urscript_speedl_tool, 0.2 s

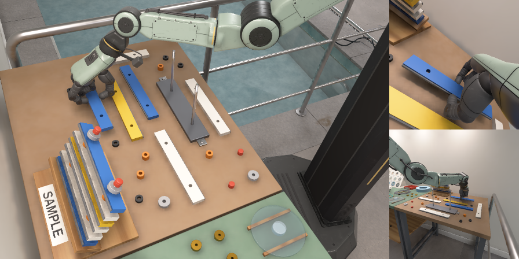R -227 791 781, 0 100 0, -90 0 -44, 16, tips 23 31 129, 23 80 130, 8 53 76, -14 50 69. Base. Camera 812, 7 75 66, 100 -9 0

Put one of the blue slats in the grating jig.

speedl(in_tool([0.044, -0.092, -0.105, 0.00, 0.00, 0.00]), a=5)
rq_move(252)
set_thumb([0.000, 0.000, 0.000])
set_index([0.000, 0.000, 0.000])
set_middle([0.000, 0.000, 0.000])
set_ring([0.000, 0.009, -0.003])
set_base([0.000, 0.000, 0.00])
